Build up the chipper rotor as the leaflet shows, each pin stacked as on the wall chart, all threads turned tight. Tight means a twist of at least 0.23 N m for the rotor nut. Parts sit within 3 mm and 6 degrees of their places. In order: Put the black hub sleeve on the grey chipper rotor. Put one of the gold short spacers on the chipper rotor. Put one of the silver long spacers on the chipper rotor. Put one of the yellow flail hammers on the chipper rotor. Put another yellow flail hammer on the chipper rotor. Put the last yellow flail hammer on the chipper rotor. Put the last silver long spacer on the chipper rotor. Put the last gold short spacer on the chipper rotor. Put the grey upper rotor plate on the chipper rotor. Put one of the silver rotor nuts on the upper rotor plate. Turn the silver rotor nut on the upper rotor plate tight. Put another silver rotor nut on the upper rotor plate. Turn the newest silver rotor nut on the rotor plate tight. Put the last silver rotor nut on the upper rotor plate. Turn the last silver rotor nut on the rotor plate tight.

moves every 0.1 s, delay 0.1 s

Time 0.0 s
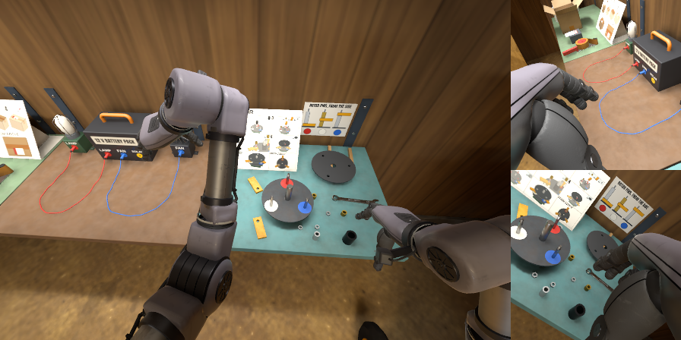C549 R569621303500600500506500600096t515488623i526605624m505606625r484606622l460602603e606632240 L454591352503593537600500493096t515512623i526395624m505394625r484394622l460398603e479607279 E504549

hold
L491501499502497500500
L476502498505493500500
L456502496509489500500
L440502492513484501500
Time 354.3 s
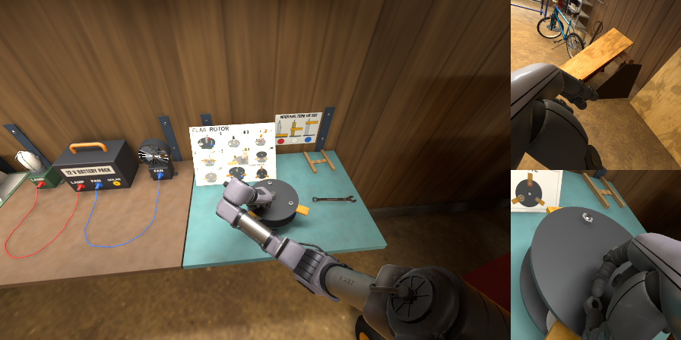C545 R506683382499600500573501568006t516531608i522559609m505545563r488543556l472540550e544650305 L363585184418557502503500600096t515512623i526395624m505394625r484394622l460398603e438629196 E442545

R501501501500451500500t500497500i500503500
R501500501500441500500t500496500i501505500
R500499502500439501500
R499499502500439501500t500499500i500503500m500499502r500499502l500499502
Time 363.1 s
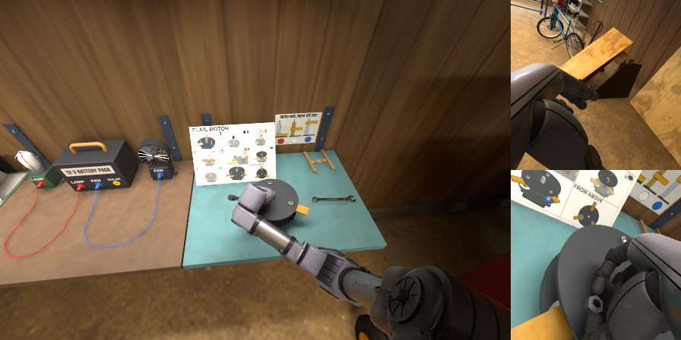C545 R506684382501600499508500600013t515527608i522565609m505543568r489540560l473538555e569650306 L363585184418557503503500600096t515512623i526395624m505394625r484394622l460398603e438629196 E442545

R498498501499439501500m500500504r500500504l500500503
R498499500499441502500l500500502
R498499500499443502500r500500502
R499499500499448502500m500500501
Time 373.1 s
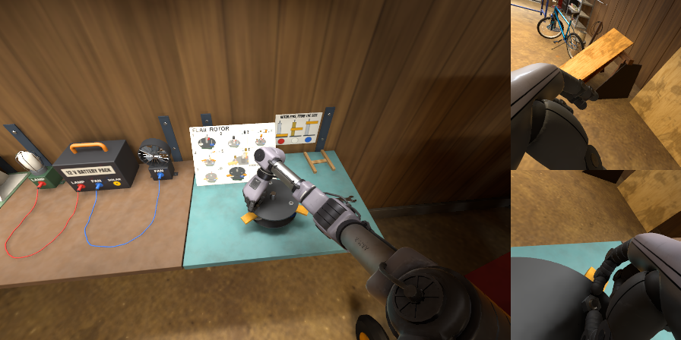C545 R505684382500600500430500428007t515531608i522561610m505544574r489540566l473537559e557628332 L363585184418557502503500600096t515512623i526395624m505394625r484394622l460398603e438629196 E442545

Rt501501499i500498498m500500499r500500499l500500499
R500500500500504499500t501503498i500496498m500500497r500500497l500500497
R501500501500525499500i500497499
R502501502501547499500t500501499i500499500m500500497r500500497l500500497
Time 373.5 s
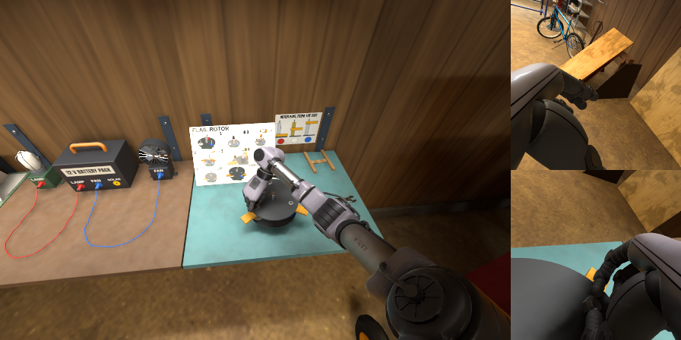C545 R504684382501600500427501432005t516531608i522558608m505544572r489540564l473537557e562629331 L363585184418557503503500600096t515512623i526395624m505394625r484394622l460398603e438629196 E442545

R503501500500556500500i500499499m500500497r500500497l500500498
R502501500500555501500t501501499i500497498m500500497l500500498
R501500500501552502500t501505499i499493497m500500497r500500497l500501498
R501500499501550502500t501506499m500500497l500501498
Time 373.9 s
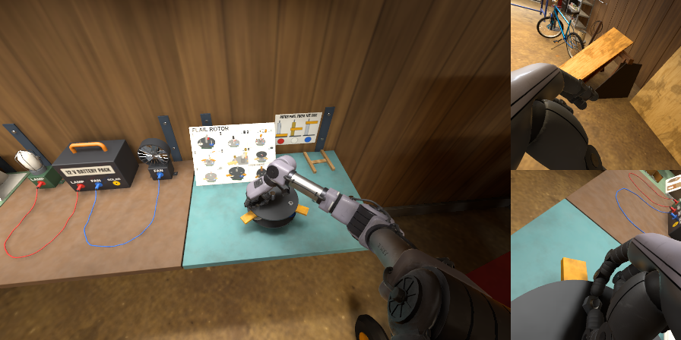C545 R505684383502600500400502505006t515531607i522559608m505544568r489540560l473537554e586629325 L363585184418557503503500600096t515512623i526395624m505394625r484394622l460398603e438629196 E442545

R501500499501549501500i499493497m500500497r500501497l500501498
R501501499501552501500t502508498i499492496m500500497
R501501499501555501500i499491496m500501498l500501499
R501501499501559500500m500501498r500501499l500501499
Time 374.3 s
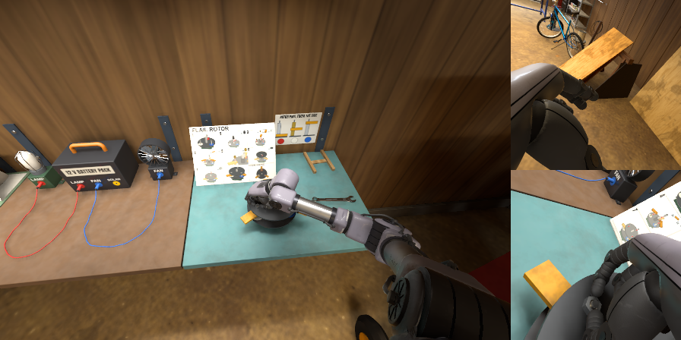C545 R506684383501600499430501572006t515531608i522559609m505544564r488541557l473539552e586639315 L363585184418557503503500600096t515512623i526395624m505394625r484394622l460398603e438629196 E442545

R500502499501560500500
R500502498501561499500
R500502498500561499500t502509496r500501499l500501499
R499502498500561499500
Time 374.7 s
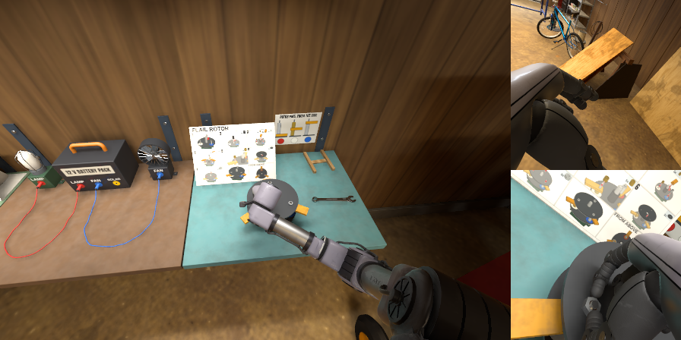C545 R506684383500600499511501599006t515530609i522558609m505545563r488542556l472540551e561651304 L363585184418557502503500600096t515512623i526395624m505394625r484394622l460398603e438629196 E442545

R499502498500557499500t502507498i500494497
R498501498500542498500t501503499i500498499
R498501498500524498500t501500500i500501500r500499501l500499501
R499501499500506499500t501499500
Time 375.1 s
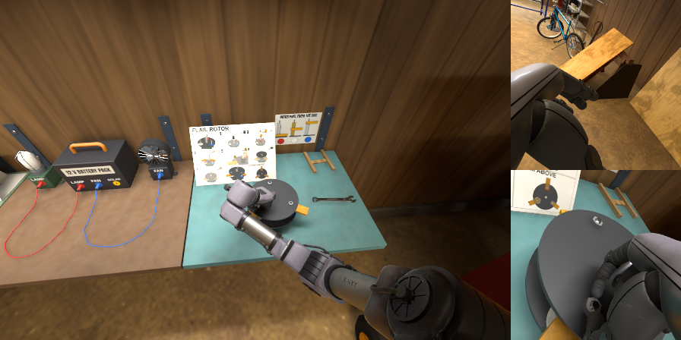C545 R506684382500600500573500568007t514530608i522559610m505545563r488543556l472540551e543649305 L363585184418557502503500600096t515512623i526395624m505394625r484394622l460398603e438629196 E442545

R499501500500489500500t501498501i500501500
R500501501500467500500t500498500i500501500
R501501502500449500500t500496500i500503500
R501500502500440500500t500496500i500505500m500500501r500500501l500500501
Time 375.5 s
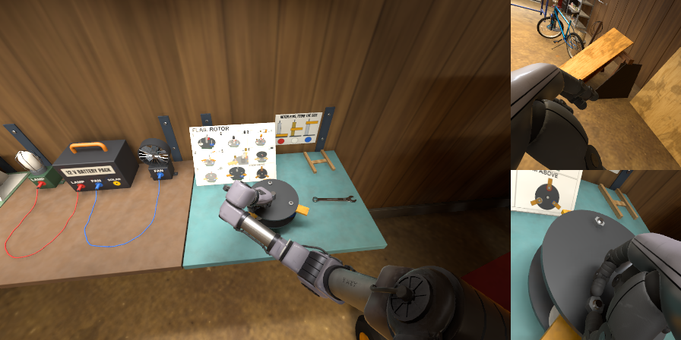C545 R506684382500600500551500586009t515528608i522560610m505545563r488542557l472539551e554652304 L363584184418557503503500600096t515512623i526395624m505394625r484394622l460398603e438629196 E442545

R500499502500438500500t500499500i500505500m500499505r500499505l500499504
R499499501500438501500m500500506r500499505l500499505
R499499500499440501500t501501500m500500506r500499506l500499505
R498499500499440501500m500500506r500499505l500499504
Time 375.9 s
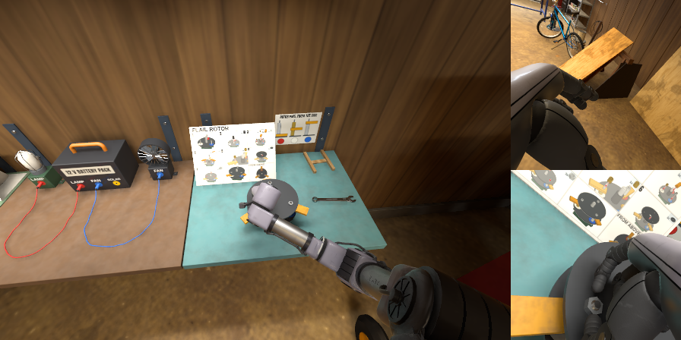C545 R506684383502600500464501593014t515527608i523566610m505544568r489541561l473538556e581644311 L363585184418557503503500600096t515512623i526395624m505394625r484394622l460398603e438629196 E442545

R498498501499443502500m500499505
R499499501499448502500
R499499501499450502500
R499499501499450501500
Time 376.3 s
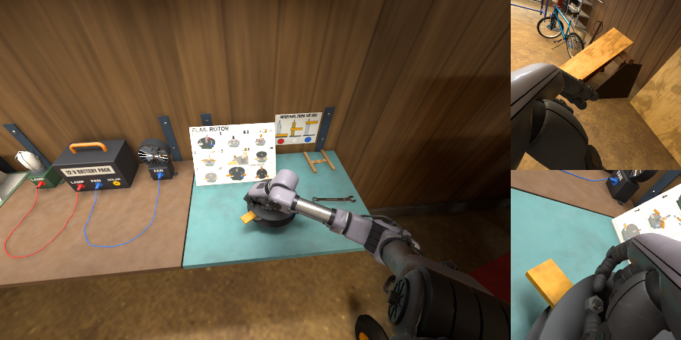C545 R505685383502600500408502538013t515527608i523566610m505543574r489540566l473538559e589630323 L363585184418557503503500600096t515512623i526395624m505394625r484394622l460398603e438629196 E442545

R499498500499449501500
R498498499499447501500
R498499499499443500500
R497499498499444500500
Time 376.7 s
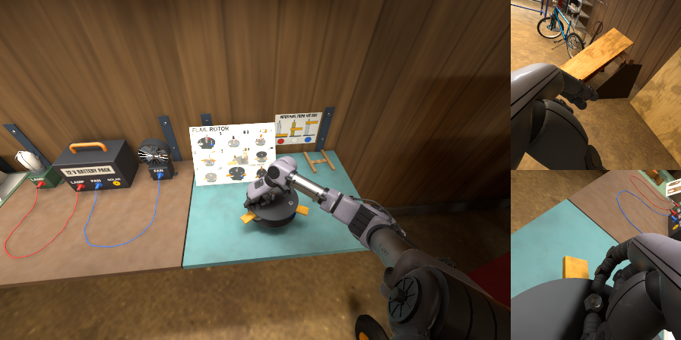C545 R505685383501600501407501463013t515527608i523566610m505543574r489540566l473538559e570629330 L363585184418557502503500600096t515512623i526395624m505394625r484394622l460398603e438629196 E442545

R497498497498464500500
hold
R502500499499497499500
hold
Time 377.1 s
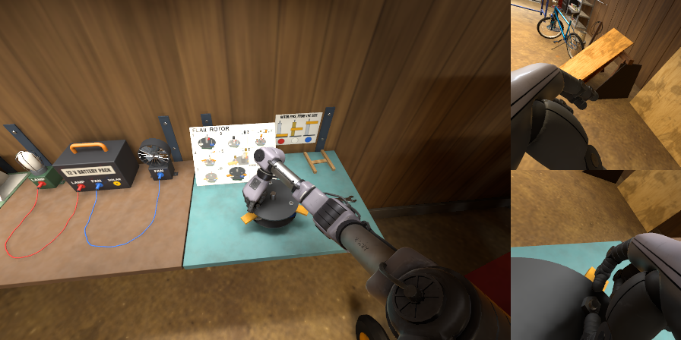C545 R505684382500600500430500428013t515527608i523566610m505543574r489540566l473538559e557628332 L363585184418557502503500600096t515512623i526395624m505394625r484394622l460398603e438629196 E442545

hold
hold
hold
R500501501500516500500
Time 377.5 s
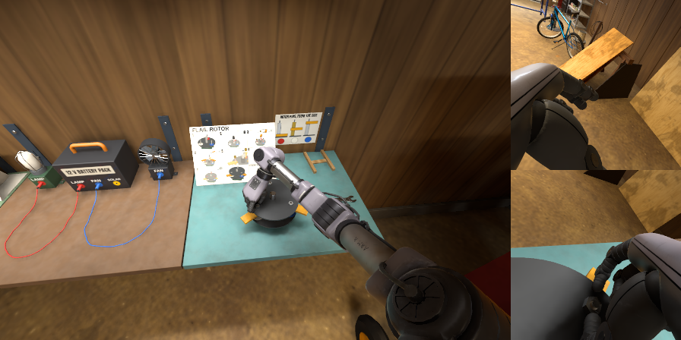C545 R505684382500600500431500428013t515527608i523566610m505543574r489540566l473538559e556628332 L363585184418557502503500600096t515512623i526395624m505394625r484394622l460398603e438629196 E442545

R500502501501531500500
R502502500500537500500
R500501500500535500500t500502500i500498500
R499500500500523501500t500505500i500495500
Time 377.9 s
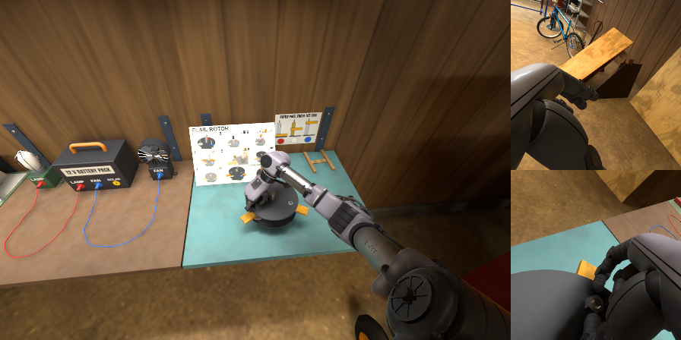C545 R505685382501600500407501462013t515527608i523566609m505543574r489540566l473538559e574629329 L363585184418557503503500600096t515512623i526395624m505394625r484394622l460398603e438629196 E442545

hold
Rt500499500i499495500
Ri499495500
Ri499495500
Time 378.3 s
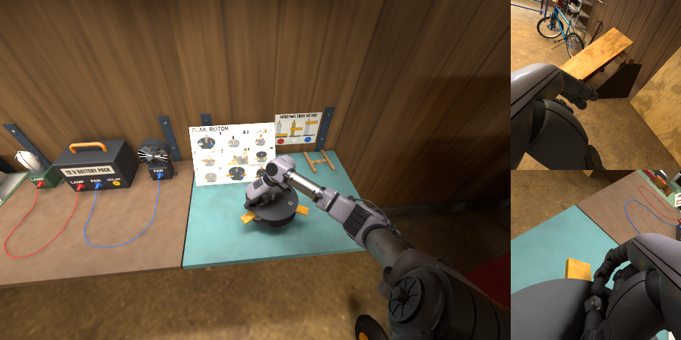C545 R504685382500600500403500475008t515528609i522559609m505543574r489540566l473538559e577629328 L363585184418557503503500600096t515512623i526395624m505394625r484394622l460398603e438629196 E442545

R500500500i499495500
Rt501505499i500497499
Rt501513495i499492494m500500498r500501498l500500498
Rt503520491i499486489m500500497r500500497
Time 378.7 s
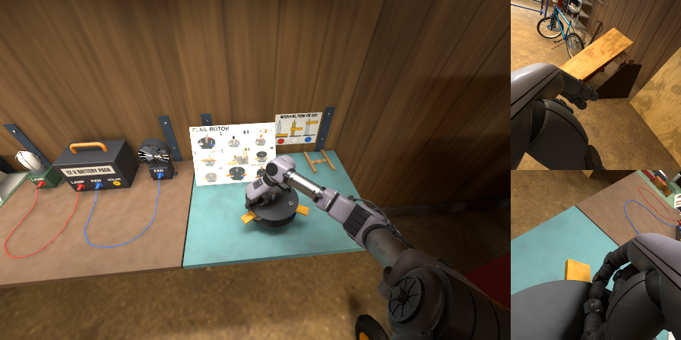C545 R504685382500600500403500475006t515529608i522556609m505543573r489540565l473538559e577629328 L363585184418557502503500600096t515512623i526395624m505394625r484394622l460398603e438629196 E442545

R500500500500502500500t503520491i499484488m500500497r500500497l500500497
R500500501500512500500t504521491i499482488m500500497r500500497
R500500501500524500500m500500497r500500497l500500498
R501500501500530500500m500500497r500500497l500500498
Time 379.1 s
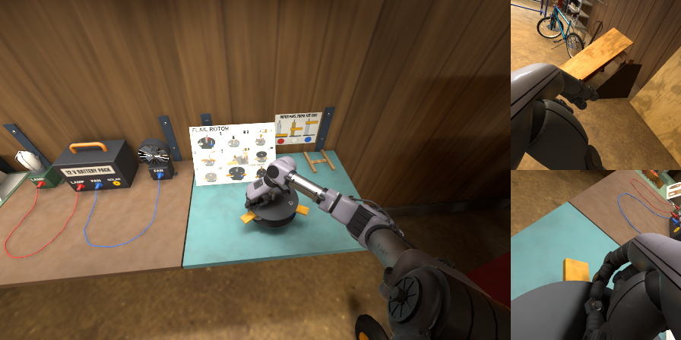C545 R505685382500600500400500493005t514531608i522556610m505543569r489540561l473538555e582629327 L363585184418557503503500600096t515512623i526395624m505394625r484394622l460398603e438629196 E442545

R501500501500530500500m500500497r500501497l500500498
R501500501501530500500
R500500501501527500500i499481487m500500497r500501498l500501498
R500500501500517500500
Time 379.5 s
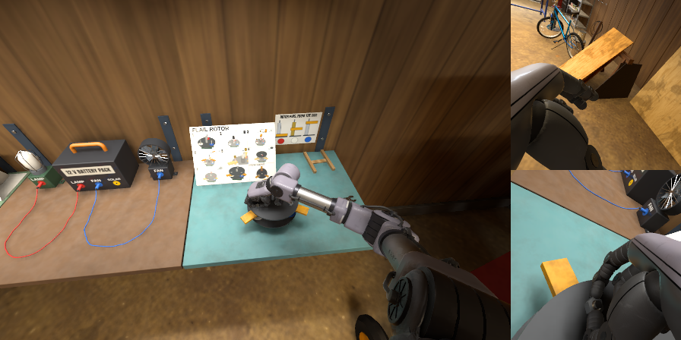C545 R505685383500600500407500535004t514531609i522557610m505544566r488541558l473538553e589630322 L363585184418557503503500600096t515512623i526395624m505394625r484394622l460398603e438629196 E442545

Rm500501498r500501498l500501498
R500500501500501500500
hold
R500500501500501500500t505520490m500501499r500501500l500501499
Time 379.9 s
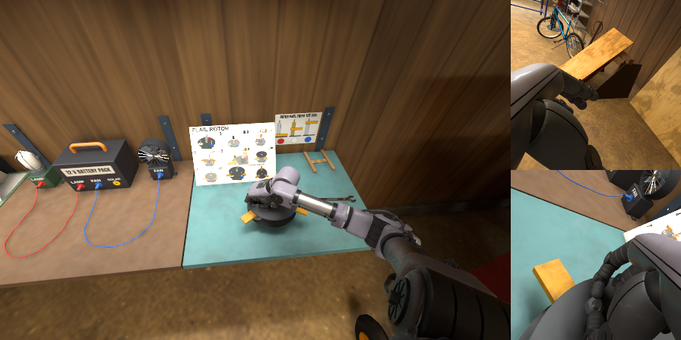C545 R505685383500600500409500541005t514531609i522556610m505544564r488542556l473539551e590631322 L363585184418557502503500600096t515512623i526395624m505394625r484394622l460398603e438629196 E442545

R500500501500507499500
R500500501500513499500
R500500501500516500500
R500500501500517500500
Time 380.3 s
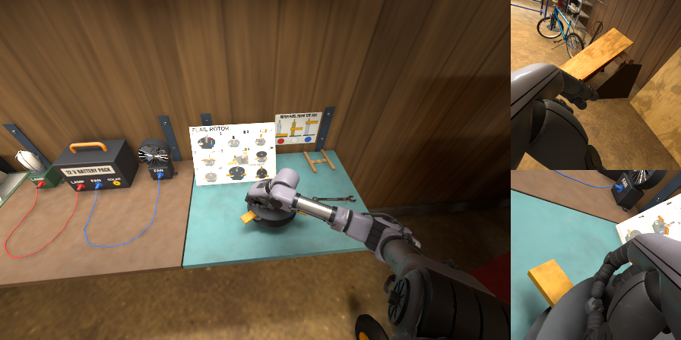C545 R505685383500600500416500555005t514531609i522556610m505545563r488543556l472540551e589634319 L363585184418557502503500600096t515512623i526395624m505394625r484394622l460398603e438629196 E442545

R500500501500517500500
R500500501500517499500
R501500501500517499500
R501500501500517500500
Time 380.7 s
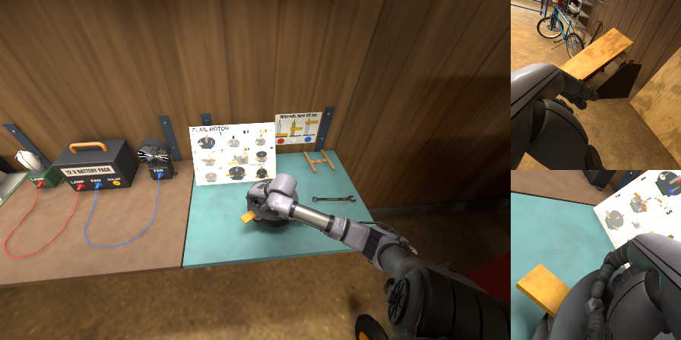C545 R505685383500600500433500574005t513531609i522556610m505545563r488543556l472540551e587638315 L363585184418557502503500600096t515512623i526395624m505394625r484394622l460398603e438629196 E442545

R501500501500517500500
R501500501500517499500
R500500500500517499500
R501500500500517500500
